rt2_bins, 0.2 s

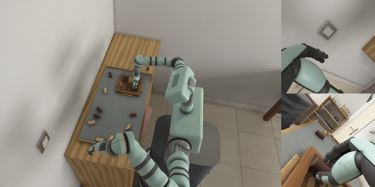R 386 -356 46, 2 40 -91, 1 91 40, 18, tips 13 24 105, 18 54 105, 3 54 105. L 404 353 455, 0 0 -100, -100 0 0, 81, tips 13 10 103, 18 -89 104, 3 -90 105. Base. Camera 242 696 1367, 6 -60 -80, -98 -18 7

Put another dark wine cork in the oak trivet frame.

0 128 129 125 130 128 128 246 128 128 128 128 128 128 128 128 128 128 128 128 128 128 128 0 128 128 128 128 128 128 128 128 128 128 128 128
